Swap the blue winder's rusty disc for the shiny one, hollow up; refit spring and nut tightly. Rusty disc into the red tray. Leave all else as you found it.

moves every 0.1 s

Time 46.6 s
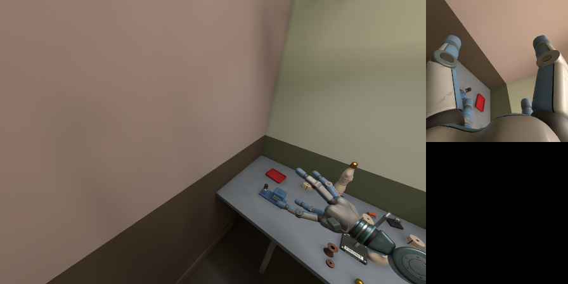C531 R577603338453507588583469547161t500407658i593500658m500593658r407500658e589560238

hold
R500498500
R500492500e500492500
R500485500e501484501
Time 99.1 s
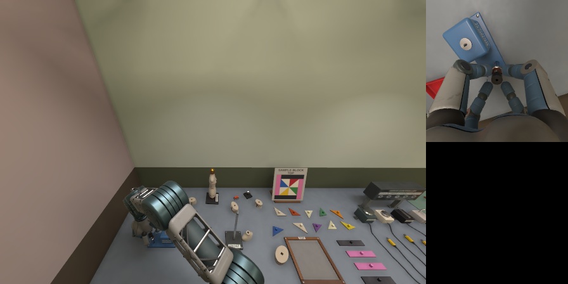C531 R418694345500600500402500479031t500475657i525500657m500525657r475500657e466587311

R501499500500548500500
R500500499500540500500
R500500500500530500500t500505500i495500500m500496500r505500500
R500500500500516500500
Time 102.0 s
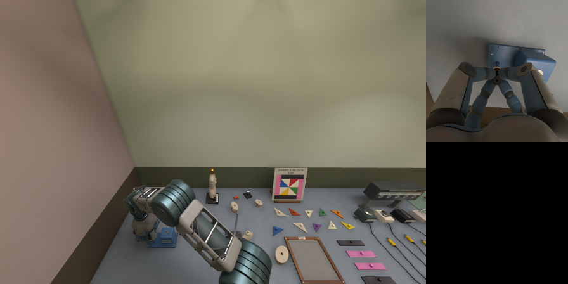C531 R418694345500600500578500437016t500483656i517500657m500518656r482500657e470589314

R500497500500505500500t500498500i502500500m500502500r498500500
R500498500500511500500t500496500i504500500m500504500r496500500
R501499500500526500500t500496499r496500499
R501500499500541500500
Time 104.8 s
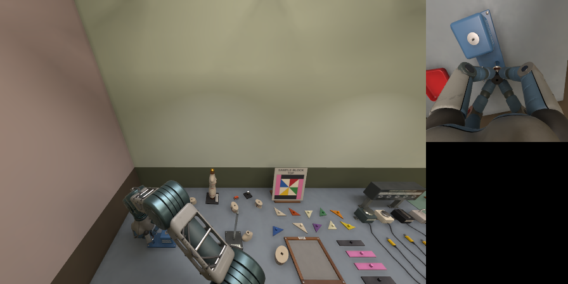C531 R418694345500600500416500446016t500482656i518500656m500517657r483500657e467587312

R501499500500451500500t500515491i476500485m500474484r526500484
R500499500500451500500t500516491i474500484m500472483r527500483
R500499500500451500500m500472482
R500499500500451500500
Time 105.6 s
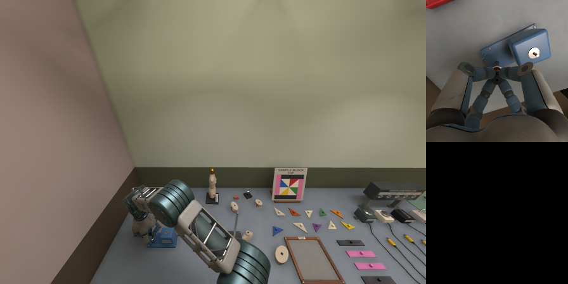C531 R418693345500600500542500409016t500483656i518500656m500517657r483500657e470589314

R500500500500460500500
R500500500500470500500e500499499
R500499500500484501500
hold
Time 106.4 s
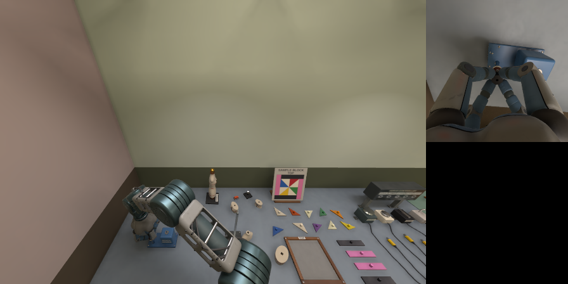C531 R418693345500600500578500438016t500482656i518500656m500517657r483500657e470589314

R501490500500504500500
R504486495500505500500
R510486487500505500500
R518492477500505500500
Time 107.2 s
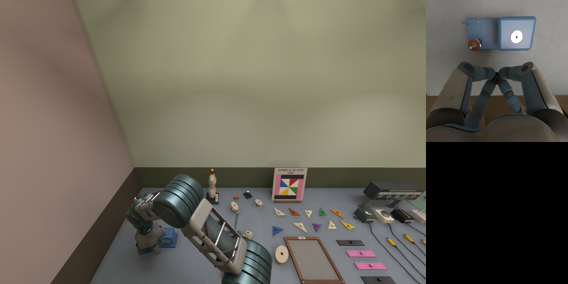C531 R430694329499600500569501427016t500482656i518500656m500517657r483500657e477578307

R511537487500505499500t500511494i480501488m500478487r521501488
R505534494500505500500t500513493i477501486m500476485r523501486
R502528498500505500500t500515492i475501484m500473483r526501484
R501523500500505500500t500516492i474501484m500472482r527501483
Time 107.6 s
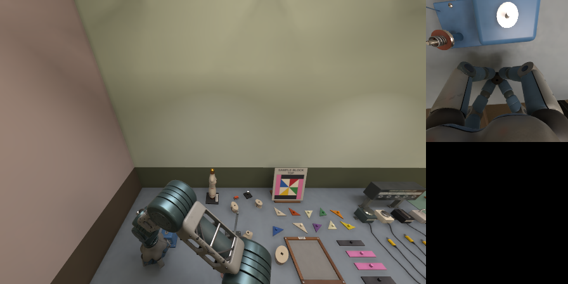C531 R433708325500600500563500422016t500482656i518500656m500517657r483500657e472584308

R500519500500505500500t500514493i477501486m500475485r524501485
R500514500500504501500t500507497i488500494m500487494r513500494
Rt500499500i501500500m500501500r500500501
Rt500498500i502500500m500502500r498500500
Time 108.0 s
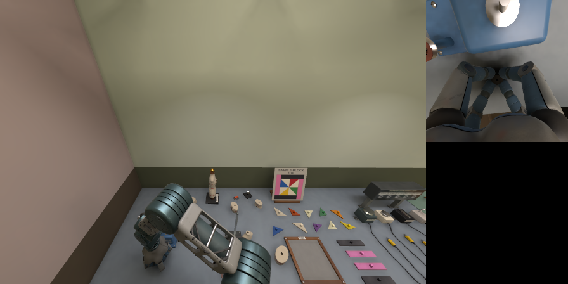C531 R433714325500600500559500419017t500482656i519500656m500518657r482500657e469588309

Rt500496500i504500500m500504500r496500500
Rt500496500i504500500m500504500r496500499
R500500500
Rm500504500r496500500
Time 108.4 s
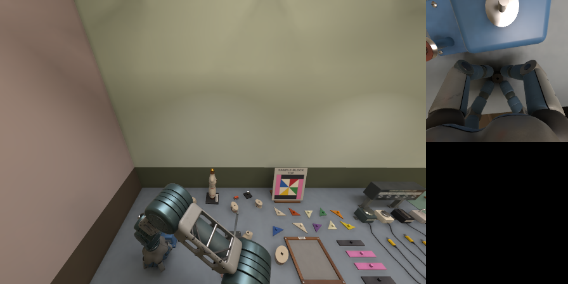C531 R433714325500600500559500419027t500477656i523500657m500523658r478500657e469588309

Rt500498501i502500501
Rt500498501m500503500r497500501
Ri502500501r498500500
hold
Rt500499500i501500500
hold
R500498500
R500491500
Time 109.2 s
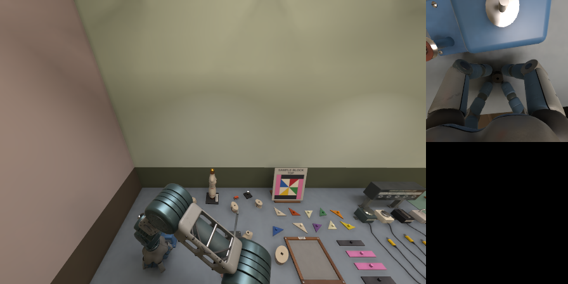C531 R433714325500600500559500419033t500474657i526500658m500526658r474500657e469588309

R500482500t500501500i499500500m500499500
R500475501t500503499i495500498m500495498r505500498
R499471502t500503500i497500500m500497500r503500500
R494465508t500502500i496500499m500496499r504500499
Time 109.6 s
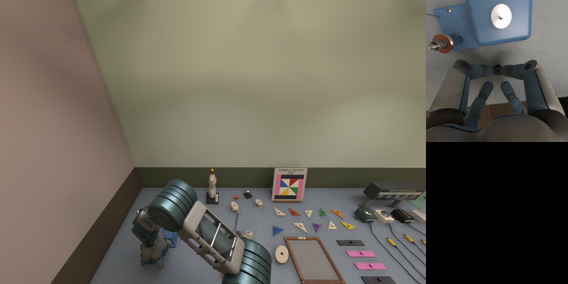C531 R433704325499600500559501419028t500476657i523500657m500523657r477500656e473582307

R488461516i500500501m500500501r500500501
R480467527t500502499i497500499m500496499r503500499
R474478534t500500501i501500501m500501501r499500501
R473491534t500500501
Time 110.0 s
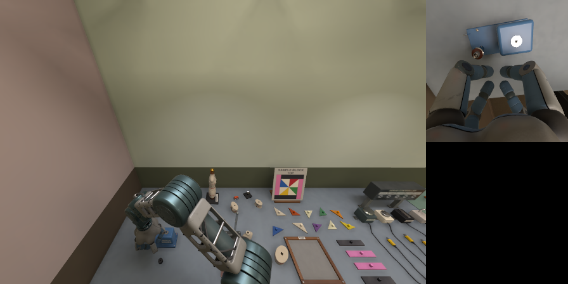C531 R425691336500600500559500419024t500478657i521500657m500521657r479500656e475580309

R476500529
R485508520m500501500
R492514511
R497516504
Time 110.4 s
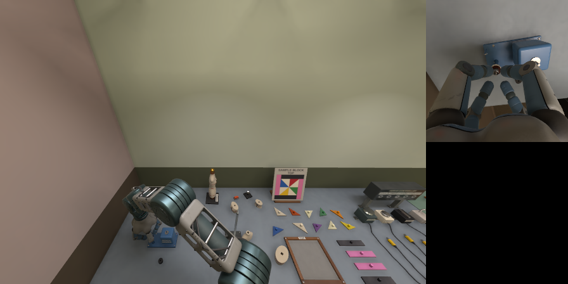C531 R418693345500600500559500419026t500477658i522500658m500523657r477500657e470588314

R499515500
R500509500
hold
R501500500
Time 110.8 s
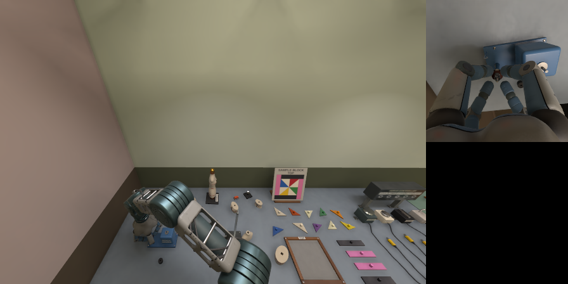C531 R418697345500600500559500419026t500477658i522500658m500523657r477500657e469591314

Rt500506500i495500500m500495500r505500500
hold
Rt500506500i494500500m500495500r505500500
Rt500506500i494500500m500495500r505500500
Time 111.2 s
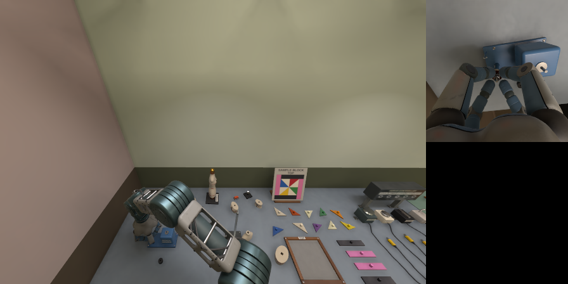C531 R418697345500600500559500419016t500483658i518500658m500518657r482500657e469591314

Rt500505500i494500500m500495500r505500500
Rm500495500r505500500
Rt500502499i498500499m500499499r502500499
Rt500504497i495500497m500495497r504500497
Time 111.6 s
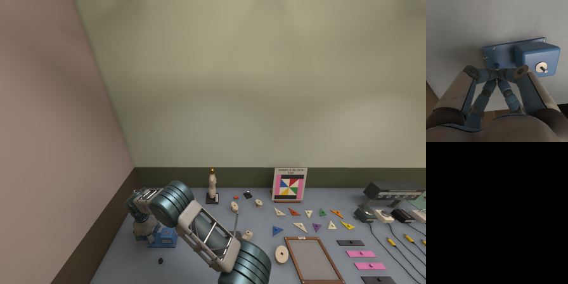C531 R418697345500600500559500419009t500487658i514500658m500515658r485500658e469591314

hold
hold
hold
R500492500
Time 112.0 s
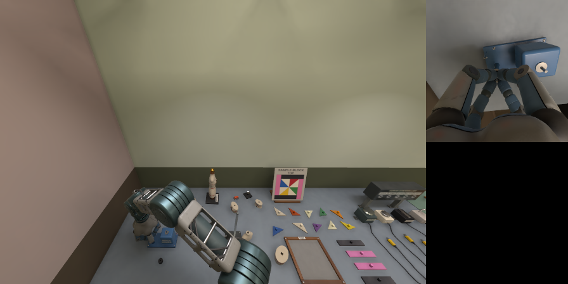C531 R418697345500600500559500419008t500488657i513500657m500514657r486500656e469591314

R500485500
R500481499
R500482496
R501486484
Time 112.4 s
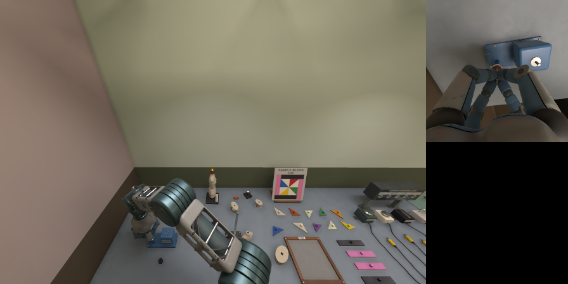C531 R418690344500600500559500419008t500488657i513500657m500514657r486500656e471587313

R501491470
R501501458
R501511454
R501523460
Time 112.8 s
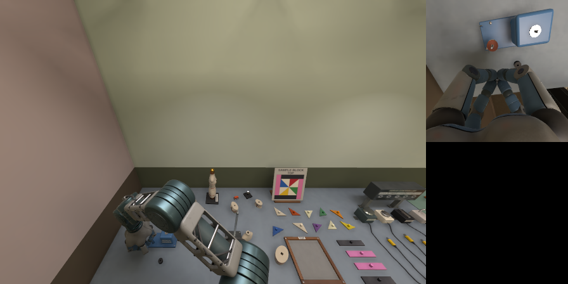C531 R418690329500600500559501419008t500488657i513500657m500514657r486500656e471581305

R500531470
R501534482
R500530491
R500525498t500503499i495500497m500495497e487513501
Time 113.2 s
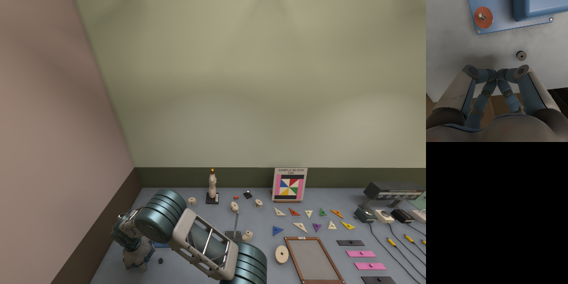C531 R418704320500600500559500419008t500488657i513500657m500514657r486500656e466586303

R500521500
R500518500
R501515501i496500498m500496498r503500499
R501509501t500501500i499500500m500499500r501500500
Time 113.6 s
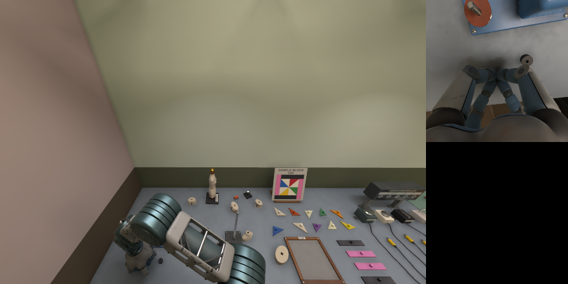C531 R418712320500600500559500419008t500488657i513500657m500514656r486500656e462591303

R500503500t500499500i501500500m500501500r499500500
Rt500497500i503500500m500503500r497500500
Rt500495500i505500500m500505500r495500500
Rt500492500i507500500m500507500r493500500
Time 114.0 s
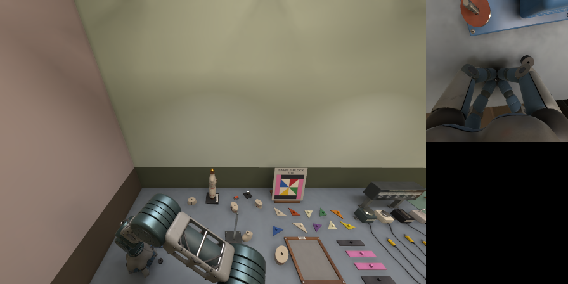C531 R418713320500600500559500419013t500485657i516500657m500517657r483500657e462592303

Rt500494500m500504500r496500500
hold
Rm500500501r499500501
hold
hold
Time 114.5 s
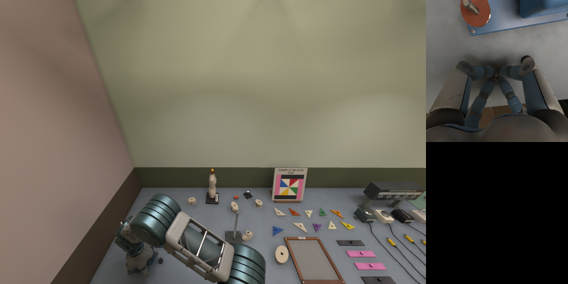C531 R418713320500600500559500419024t500479657i521500657m500521658r478500658e462592303

R500491500t500494500i506500500m500506500r494500500
R500482500
R500475501
R501472503r498500500
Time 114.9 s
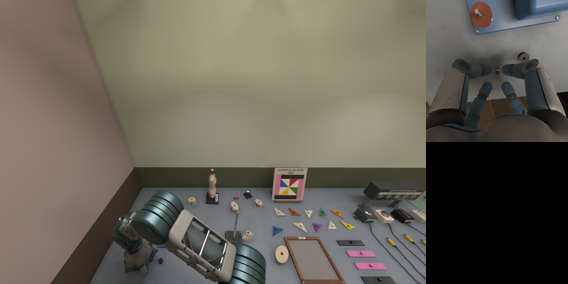C531 R418705320500600500559500419035t500473657i527500657m500527657r473500657e464587303

R500466511
R500463520
R499469533
R499479542
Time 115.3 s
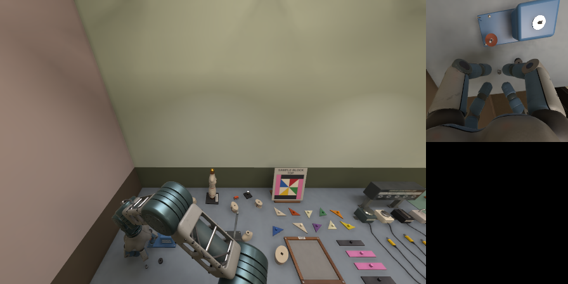C531 R418691330499600500559501419035t500473657i527500657m500527657r473500658e470582305

R499491544
R500500538
R500508525
R500514513
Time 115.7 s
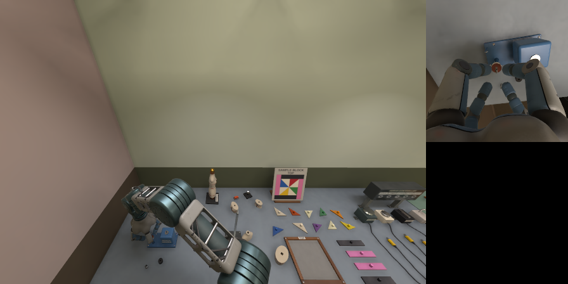C531 R418692344500600500559500419035t500473657i527500657m500527657r473500658e471587313

R499517505
R500517501
R500516500
R500515499
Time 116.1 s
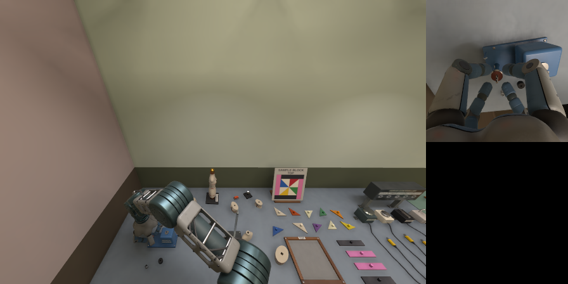C531 R418699345500600500559500419035t500473657i527500657m500527657r473500658e469591314

R500509500
hold
hold
Rt500505500i496500500m500495500r505500500
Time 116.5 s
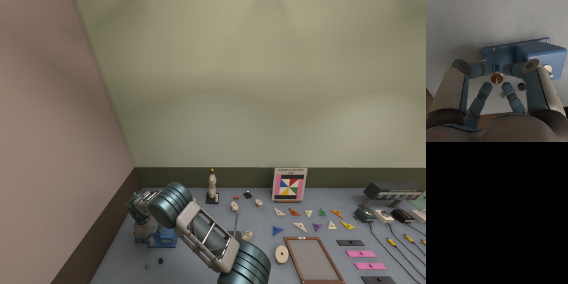C531 R418701345500600500559500419035t500473657i527500657m500527657r473500658e468592315

hold
R500500500t500505500i496500500m500495500r505500500
Rt500505500i496500500m500495500r505500500
Rt500504500i496500500m500495500r505500500
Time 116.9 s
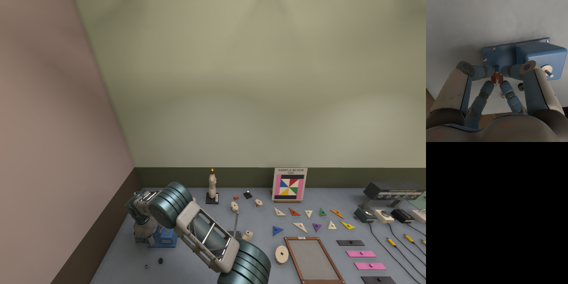C531 R418701345500600500559500419022t500480658i522500657m500521658r479500658e468592315

Rt500503500i496500500
Rt500501499i499500499m500498499r502500499
hold
hold
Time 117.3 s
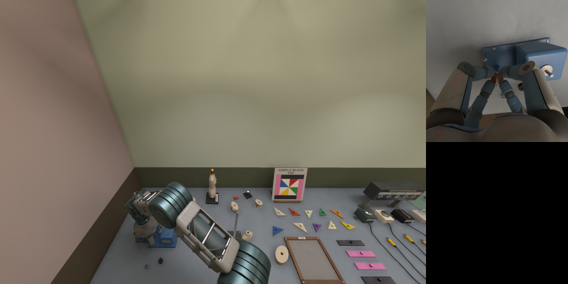C531 R418701345500600500559500419021t500480657i521500657m500520658r481500657e468592315

Rr501500499
hold
hold
R500493500
R500487500
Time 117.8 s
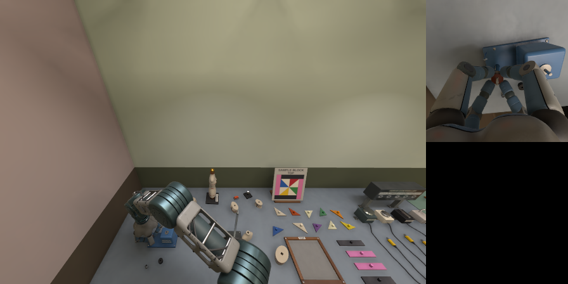C531 R418699345500600500559500419021t500480657i521500657m500520657r481500657e468592315

R500484500
R500484501
R500484503501503502500
R500485508503506505500
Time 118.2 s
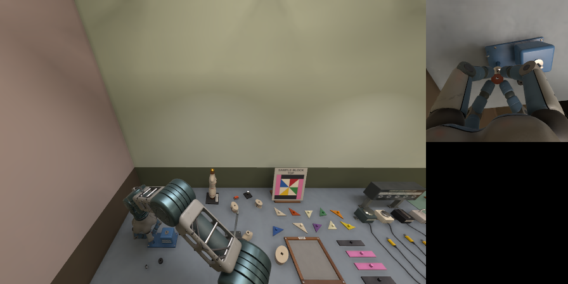C531 R418692346497600502557503418021t500480657i521500657m500520657r480500657e471588314

R500492522505508508500
R498500537507510509500
R497507548507511510500
R496509552507511511500
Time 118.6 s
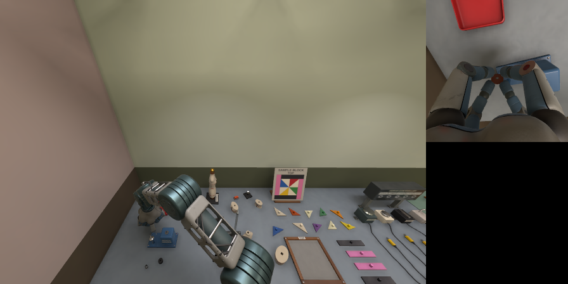C531 R416693362485598512543517411021t500480657i521500657m500520657r480500657e474588318

R496509554508511511500
R496509554508512511500m500498499
R496510553508512511500
R496510552508511511500
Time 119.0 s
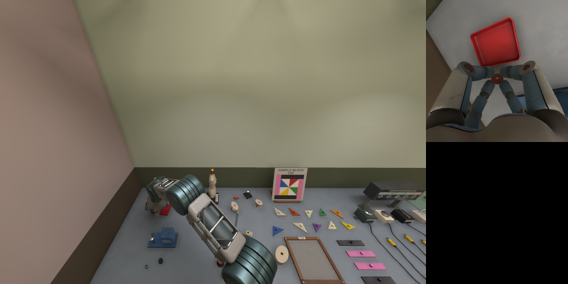C531 R414697385474593526524532408021t500480657i521500657m500520657r481500657e476596326

R497509547508511511500
R497508539507511511500
R498510528505507507500
R498511517503503503500
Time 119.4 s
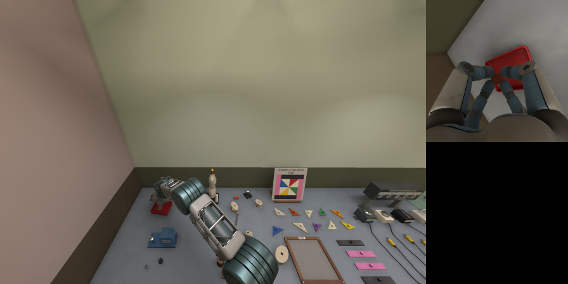C531 R413701400468587536508541409021t500480657i521500657m500520657r481500657e477604332

R499508508
hold
hold
hold
hold
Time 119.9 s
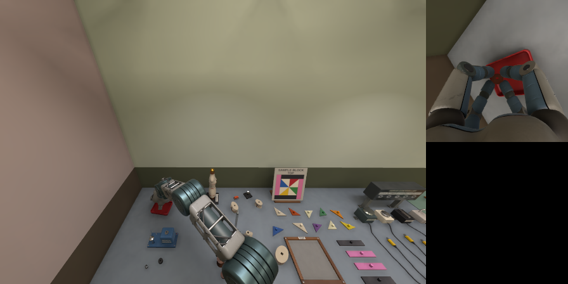C531 R413702401467587537508542409021t500480657i521500657m500520657r481500657e477607333

hold
R502508500
R504516501
R504521501
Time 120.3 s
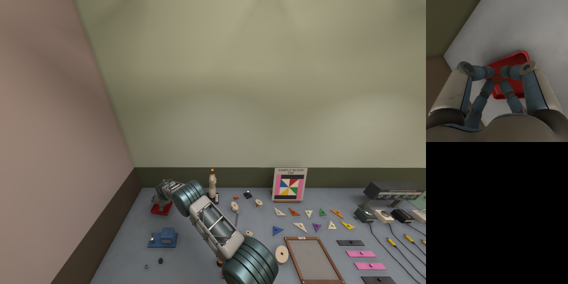C531 R414706401467587537508542409021t500480657i521500657m500520657r481500657e477609333

R502518501r500499500
R500511499m500499500
R500504500t500499500i501500500m500501500r499500500
Rt500496500i504500500m500503500r497500500
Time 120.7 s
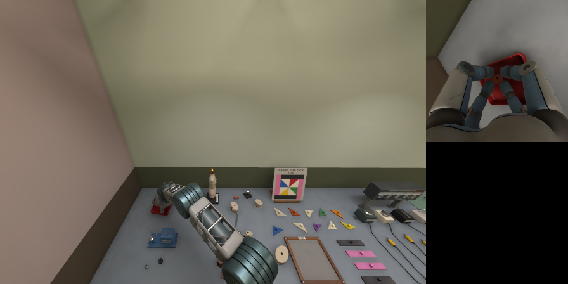C531 R414710401467587537508542409022t500480657i521500657m500521658r480500657e477613334

Rm500504500r497500500
Rt500497500i501500500r497500500
Rt500498500i500500501r497500500
Ri500500501
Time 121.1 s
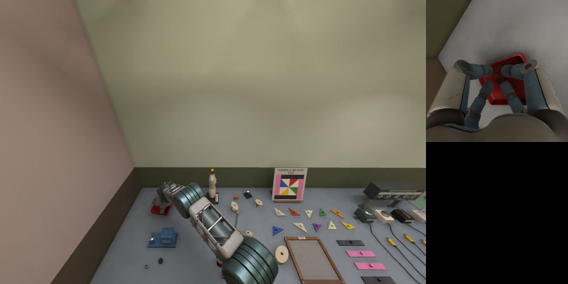C531 R414710401467587537508542409030t500476657i524500657m500524658r476500657e477613334

hold
Ri501500500m500501500
hold
hold
R500489500t500496500i504500500m500504500r496500500
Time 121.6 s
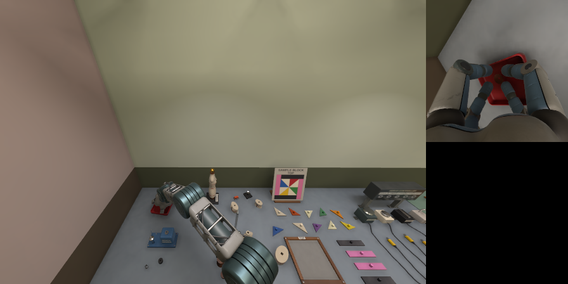C531 R414710401467587537508542409031t500475657i525500657m500525658r475500657e477613334

R502479499
R509473497498503500500
R519474493496506499500
R533477488495508499500
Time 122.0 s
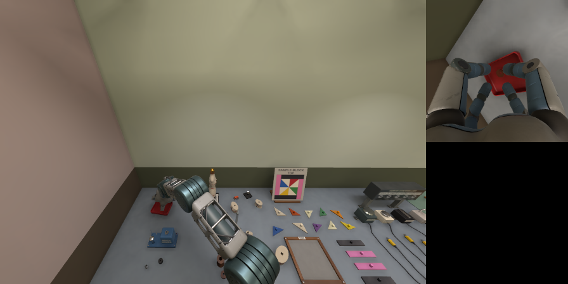C531 R420699399470588536503539408038t500471657i528500657m500529658r471500657e480603333

R545480484495509499500
R551483482495509498500e523459492
R552486481495508498500
R551489480494508498500
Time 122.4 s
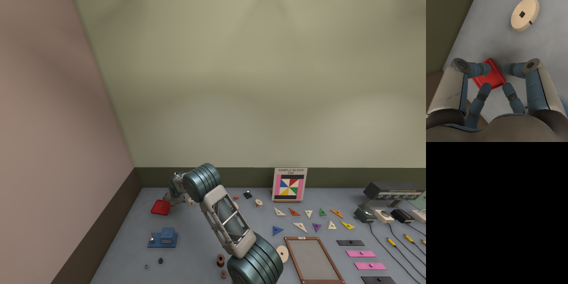C531 R441693392475591534492533406039t500471657i528500657m500529658r471500657e490585330

R553490481494508498500
R553490481494509498500
R553491481494509498500
R554492483494508498500
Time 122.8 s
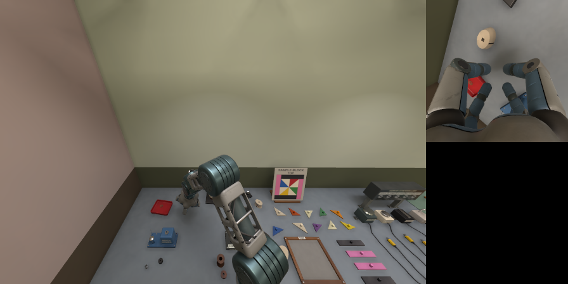C531 R460689384481593531481527406039t500471657i528500657m500529658r471500657e502574326

R555493486494508498500
R556494489495509498500
R556495492495509498500
R556496496494508499500
